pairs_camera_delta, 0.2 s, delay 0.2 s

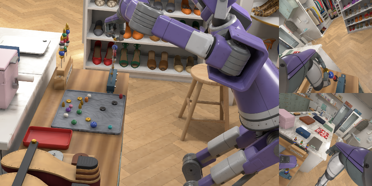R -80 -500 1960, -9 89 46, -99 -11 2, 96, tips 15 -12 123, 21 106 124, 4 106 125, -13 107 122. L -104 -224 1963, -10 88 47, 67 41 -62, 6, tips 18 -31 107, 18 -60 108, 6 -45 64, -10 -42 57. Base. Camera 879, 9 -89 -46

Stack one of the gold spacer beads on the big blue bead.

R: position x=+0 y=+0 z=+0 | L: position x=-1 y=+2 z=+0 rotation rx=+0.1 ry=+0.1 rz=+0.1 grip=-6 thumb thumb_x=+0 thumb_y=-3 thumb_z=-2 index index_x=+1 index_y=+4 index_z=-2 middle middle_x=+0 middle_y=+0 middle_z=+0 ring ring_x=+0 ring_y=+1 ring_z=+1 | base forward=+0 left=+0 turn_left=+0.0
